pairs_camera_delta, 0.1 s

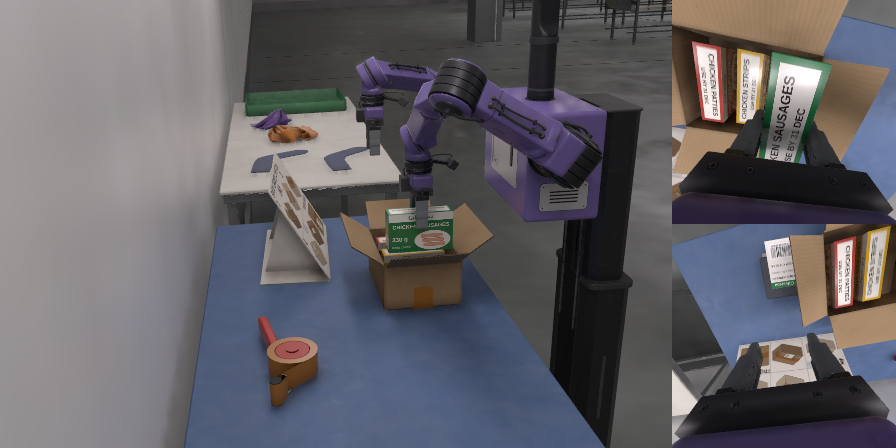R 106 -217 2008, 3 94 35, 8 35 -93, 63. L 205 -12 1741, 5 94 35, 10 34 -93, 53. Base. Camera 822, -4 -94 -35

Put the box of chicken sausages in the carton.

R: position x=+0 y=+0 z=+1 | L: position x=+0 y=+7 z=+3 rotation rx=+0.0 ry=+0.0 rz=+0.0 grip=-10 | base forward=+0 left=+0 turn_left=+0.0
